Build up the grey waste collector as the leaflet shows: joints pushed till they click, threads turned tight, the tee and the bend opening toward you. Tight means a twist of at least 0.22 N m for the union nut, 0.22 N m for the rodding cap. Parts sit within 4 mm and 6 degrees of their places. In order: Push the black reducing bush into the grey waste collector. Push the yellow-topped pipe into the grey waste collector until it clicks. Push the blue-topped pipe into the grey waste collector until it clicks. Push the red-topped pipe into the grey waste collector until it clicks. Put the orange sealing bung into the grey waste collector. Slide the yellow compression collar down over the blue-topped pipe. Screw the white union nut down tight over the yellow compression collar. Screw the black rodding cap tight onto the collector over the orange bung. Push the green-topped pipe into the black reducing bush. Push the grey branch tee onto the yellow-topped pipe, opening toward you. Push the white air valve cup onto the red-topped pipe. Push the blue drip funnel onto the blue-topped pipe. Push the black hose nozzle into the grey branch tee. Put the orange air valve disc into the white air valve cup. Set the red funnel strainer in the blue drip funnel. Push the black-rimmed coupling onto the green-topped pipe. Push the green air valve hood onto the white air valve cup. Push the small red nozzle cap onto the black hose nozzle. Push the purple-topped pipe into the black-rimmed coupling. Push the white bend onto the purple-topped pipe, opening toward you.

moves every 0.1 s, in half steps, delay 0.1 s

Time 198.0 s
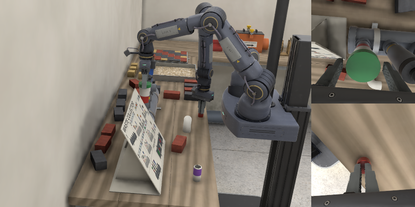C523 R572709726500600500416500554013e565574715 L494653669500600500507500600073e562568639

L503500500500500500460
hold
L502496501499500502460
L503496500499500502490
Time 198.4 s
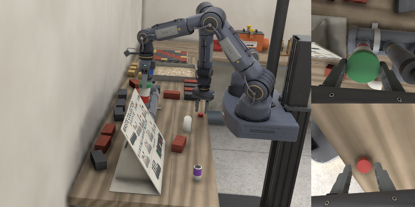C523 R572709727500600500412500547041e565573715 L494653669500600500507500600059e562568639

L503498500502500501490
L501500498502500501490
L501500498500500500500
L503498500
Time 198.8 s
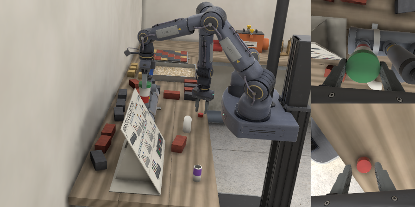C523 R572709727500600500412500547041e565573715 L494653669500600500507500600059e563568639

hold
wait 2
R500522500 L502500501
R500540503 L502504501
R500532503e473548455 L501514498
